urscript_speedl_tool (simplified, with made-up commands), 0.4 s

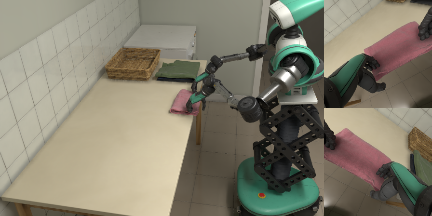R 208 1015 1857, 5 98 -17, -98 9 20, 54, tips 15 12 125, 21 81 125, 4 81 125, -12 82 121, -27 84 110. L 168 1015 1665, 10 99 12, 97 -7 -23, 54, tips 15 -12 125, 21 -81 126, 4 -81 125, -13 -82 122, -28 -84 110. Base. Camera 1046, -2 52 86, 100 4 0

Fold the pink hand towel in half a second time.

right: speedl(in_tool([0.000, 0.000, 0.000, 0.00, 0.00, 0.00]), a=5)
right: rq_move(113)
right: set_thumb([0.000, 0.000, 0.000])
right: set_index([0.000, 0.002, 0.003])
right: set_middle([0.000, 0.000, 0.000])
right: set_ring([0.000, 0.000, 0.000])
right: set_little([0.000, 0.000, 0.000])
left: speedl(in_tool([0.000, 0.000, 0.000, 0.00, 0.00, 0.00]), a=5)
left: rq_move(114)
left: set_thumb([0.000, 0.000, 0.000])
left: set_index([0.000, -0.001, -0.003])
left: set_middle([0.000, 0.000, 0.000])
left: set_ring([0.000, 0.000, 0.000])
left: set_little([0.000, 0.000, 0.000])
set_base([-0.014, 0.000, 0.005])
